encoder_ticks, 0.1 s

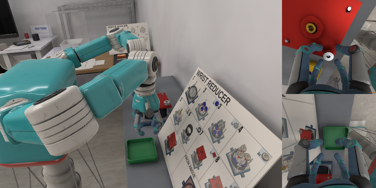R joints 107 75 -82 113 -68 89 106, 420 -255 118, 0 1 -100, -69 72 1, 44, tips 0 -29 123, 28 0 123, 0 28 123, -28 0 123. L joints 106 38 -75 97 -74 90 -34, 428 49 91, 0 0 -100, -42 -91 0, 44, tips 0 29 123, 29 0 123, 0 -29 123, -29 0 123. Torso joints 321. Base. Camera 363 -820 510, 7 90 -43, 99 -11 -8
3262,2897,1117,3333,1279,3057,3259,44,0,-29,123,28,0,123,0,28,123,-28,0,123,3253,2481,1192,3148,1208,3074,1663,44,0,29,123,29,0,123,0,-29,123,-29,0,123,321,0,0,2048

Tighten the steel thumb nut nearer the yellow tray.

3247,2925,1120,3357,1269,3056,3205,44,0,-28,123,29,0,123,0,29,123,-28,0,123,3253,2481,1192,3147,1208,3074,1662,45,0,29,123,28,0,123,0,-29,122,-29,0,123,321,0,0,2048
